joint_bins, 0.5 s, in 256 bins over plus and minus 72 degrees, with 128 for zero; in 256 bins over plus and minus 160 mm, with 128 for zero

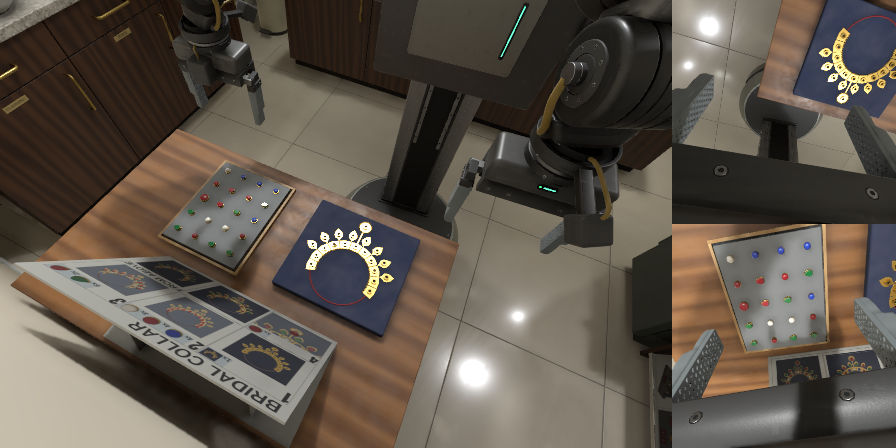R joints 139 48 -128 120 -76 28 155, 438 -358 274, 0 0 -100, 0 100 0, 110. L joints 129 9 -116 83 -77 40 159, 551 115 333, 0 0 -100, 0 -100 0, 110. Torso joints 687. Base. Camera 826 -6 679, -49 -17 -85, -37 93 3

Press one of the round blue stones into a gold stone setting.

124 132 126 132 130 121 127 165 133 132 125 135 132 130 131 255 128 128 128 128
